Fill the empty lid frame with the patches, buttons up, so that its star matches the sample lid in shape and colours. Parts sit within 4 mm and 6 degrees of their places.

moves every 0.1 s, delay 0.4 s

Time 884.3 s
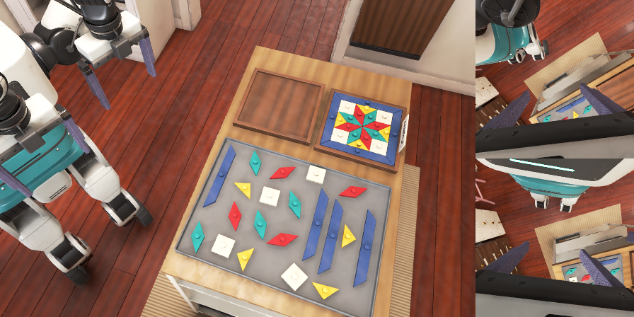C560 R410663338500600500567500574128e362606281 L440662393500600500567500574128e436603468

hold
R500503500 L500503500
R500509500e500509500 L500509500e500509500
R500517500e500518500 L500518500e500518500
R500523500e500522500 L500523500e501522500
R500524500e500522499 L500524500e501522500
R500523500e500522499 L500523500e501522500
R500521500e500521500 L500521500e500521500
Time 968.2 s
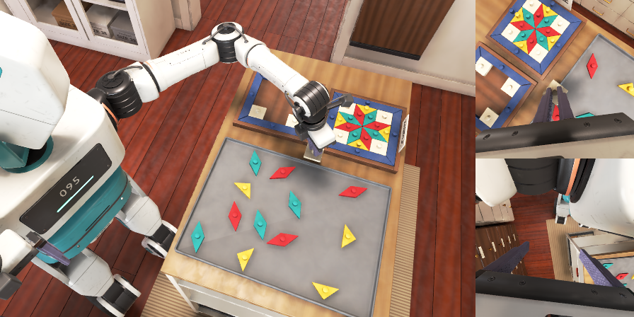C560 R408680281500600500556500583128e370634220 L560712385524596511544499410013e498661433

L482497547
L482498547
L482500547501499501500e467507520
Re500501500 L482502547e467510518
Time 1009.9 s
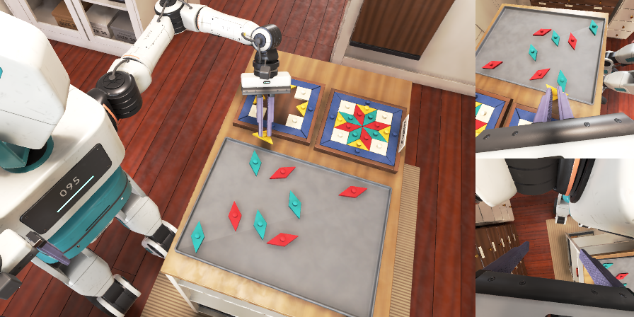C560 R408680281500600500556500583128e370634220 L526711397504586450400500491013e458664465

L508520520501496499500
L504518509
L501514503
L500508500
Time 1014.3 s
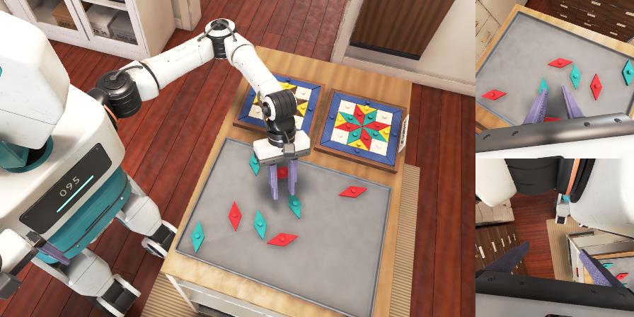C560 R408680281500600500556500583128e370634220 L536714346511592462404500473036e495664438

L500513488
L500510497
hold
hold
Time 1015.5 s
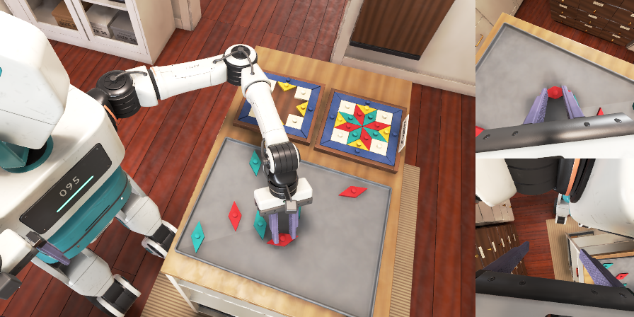C560 R408680281500600500556500583128e370634220 L536725322510593464404500472036e506666418

L500500500500500500472
hold
hold
hold
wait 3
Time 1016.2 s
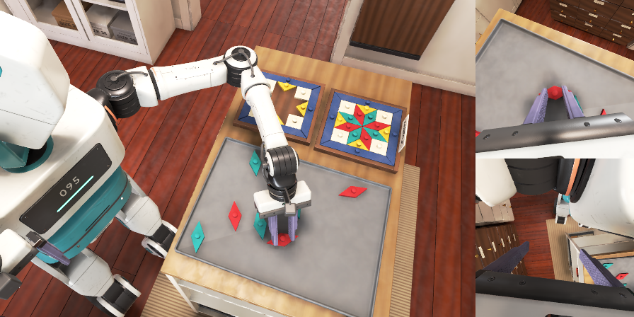C560 R408680281500600500556500583128e370634220 L536728322510593464404500472036e506667418

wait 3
L500491500
L500482502500499500500
L501476511500496500500
L501474523500492500500
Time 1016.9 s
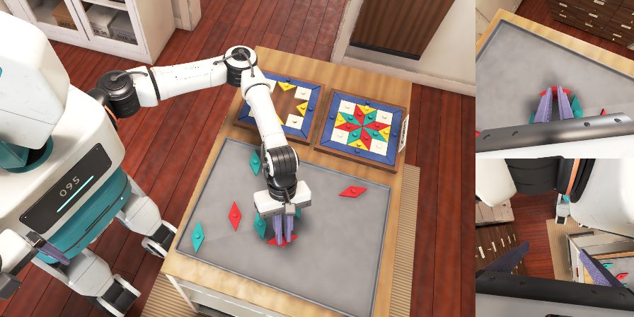C560 R408680281500600500556500583128e370634220 L536728322510593464404500472013e506667418

L501478537500488500500
L501486548501484501500
L502491552501482501500
L502493552500482500500
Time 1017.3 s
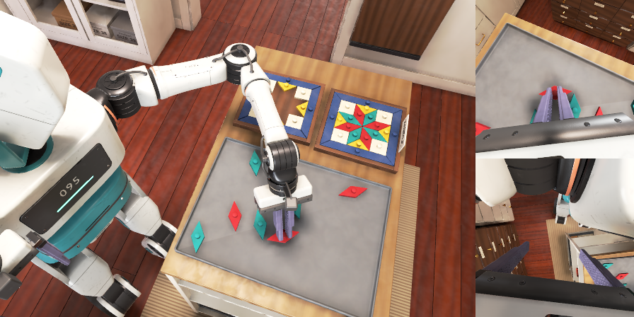C560 R408680281500600500556500583128e370634220 L536722324512593464405500470013e505665420

L502495552500482500500
L502496552501483501500
L502497552501483501500
L502497553501482500500
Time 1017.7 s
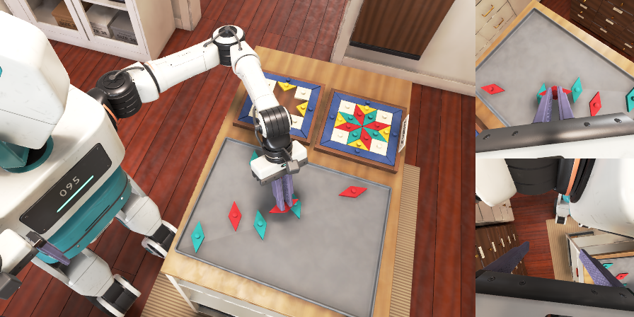C560 R408680281500600500556500583128e370634220 L537714344519593468414500449013e497663435

L502498553500482500500
L502499553500482500500
L502500553501482501500e470503519
L502500553501483501500e472505516
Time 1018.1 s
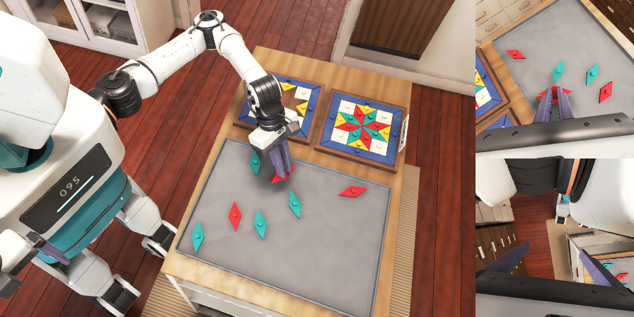C560 R408680281500600500556500583128e370634220 L537712367527593474431500427013e484663450

L502500553500483500500e471504514
L502501552500483500500e472502512
Re500500499 L502502553501483500500e475503509
L503503553501483500500
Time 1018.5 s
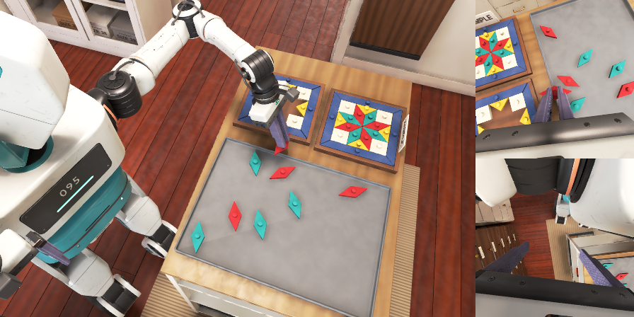C560 R408680281500600500556500583128e370634220 L538711391533593483454500411013e469663460

L502503553501483500500
L502504553501483500500
L502506551500484500500e483503503
L502509549500486500500e485503503
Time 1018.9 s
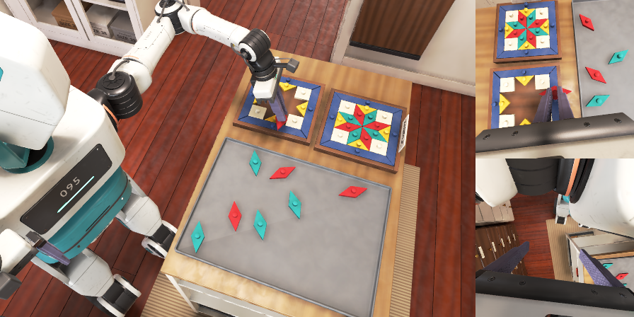C560 R408680281500600500556500583128e370634220 L539712415536593492479500402013e457665465

L502513538501491500500e488502502
L501517525501495500500
L501517512
L500514503
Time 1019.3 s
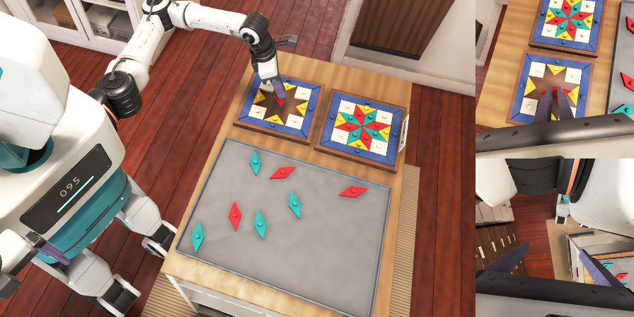C560 R408680281500600500556500583128e370634220 L540714438537593501504499400013e448666468

L500507500
hold
hold
hold
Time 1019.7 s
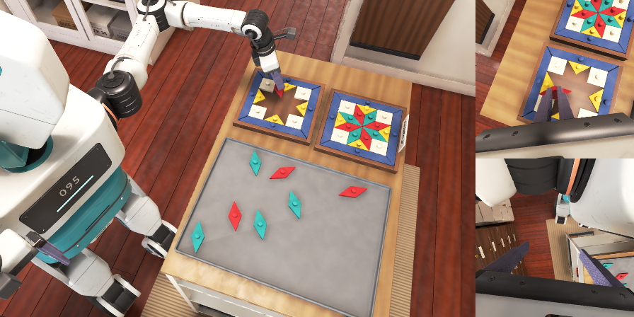C560 R408680281500600500556500583128e370634220 L540721450537593505514500401013e444666468

L500502500
L500503500
L500504500
L500505500
L500505500
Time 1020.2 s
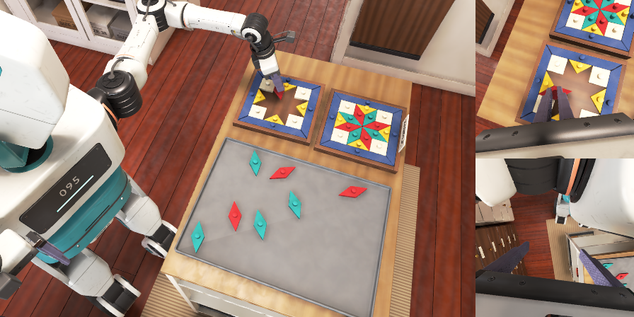C560 R408680281500600500556500583128e370634220 L540722450537593505514500401013e444666468

L500505501
L500504501
L500503501
hold
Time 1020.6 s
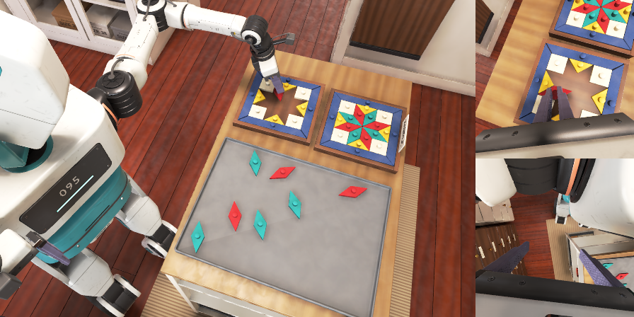C560 R408680281500600500556500583128e370634220 L540725450537593505514500401013e444666468

hold
L500500500500500500510
L500500500500500500508
hold
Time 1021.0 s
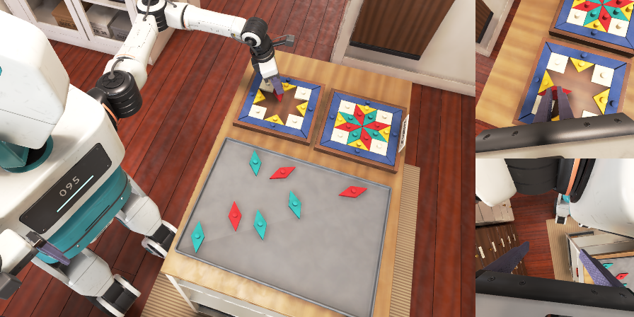C560 R408680281500600500556500583128e370634220 L540726451537593505514500401013e444666468

hold
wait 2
L500496500
L500488500
L501482493500500500514
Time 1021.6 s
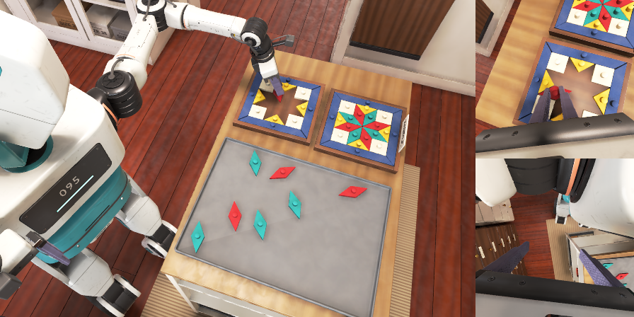C560 R408680281500600500556500583128e370634220 L540726451537593505514500401021e443666468

L501479481
L502482469e516502497
L503488458
L503492452500501500500
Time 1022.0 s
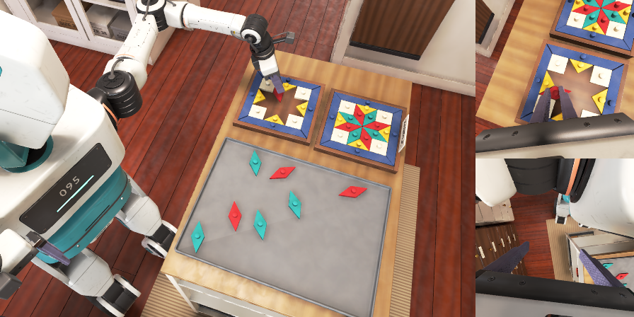C560 R408680281500600500556500583128e370634220 L540723450537593505514500401021e443666468

L503495450
L503496450
L503498450
L503498450
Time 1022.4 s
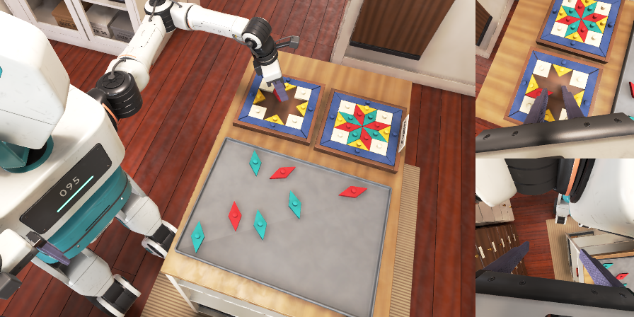C560 R408680281500600500556500583128e370634220 L542716435537593505513500401035e450666467

L503499450500501500500
L503500449
L503500450
L503501450
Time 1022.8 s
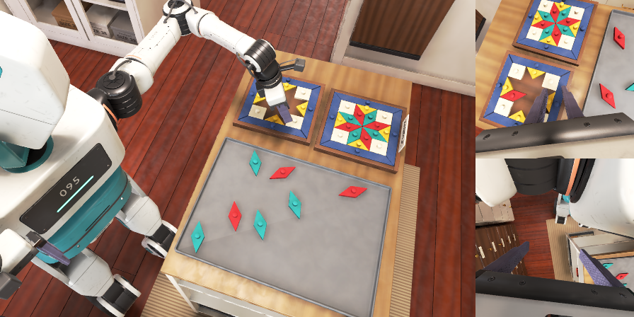C560 R408680281500600500556500583128e370634220 L543714413537593505513500401035e464664463

L503502450499501500500
Re500500500 L503503450e532497467
L504504450
L504504451
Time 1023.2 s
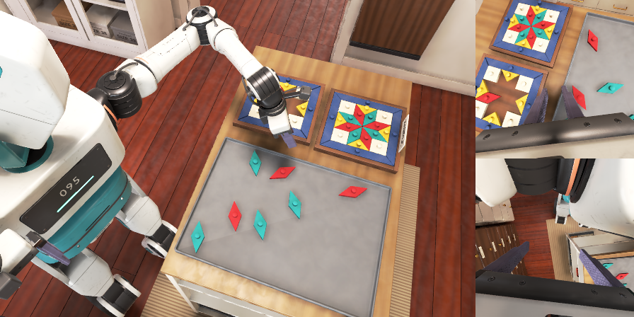C560 R408680281500600500556500583128e370634220 L544714390537593505512501401035e481663453

L502507452500501500500
L502509457
L502510466
L501511478
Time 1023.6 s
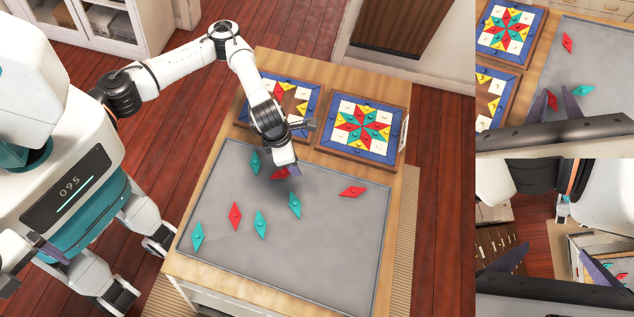C560 R408680281500600500556500583128e370634220 L546715367537593505512500401035e496662437

L501512489
L501509496
L500504500
hold
